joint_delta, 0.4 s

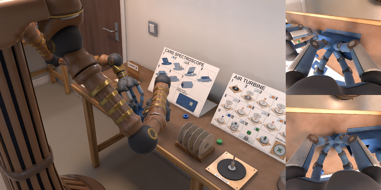R joints 82 48 -108 115 52 -89 -9, 510 -276 23, 0 16 -99, 68 73 12, 23, tips 0 -23 180, 21 0 179, 0 20 179, -25 -4 181. L joints 44 37 -99 111 50 -69 24, 500 -134 72, 3 -57 -82, -74 54 -40, 15, tips 0 14 175, 20 0 179, 0 -21 179, -16 -3 176. Torso joints 454. Base. Camera -345 -1121 978, 57 62 -54, 74 -68 -1

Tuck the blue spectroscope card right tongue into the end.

R493500510511512490507496t500503498i500500501m500500500r511510495 L499497497489497507494521t500521510i500500500m500500500r486510506 T499 B500500500
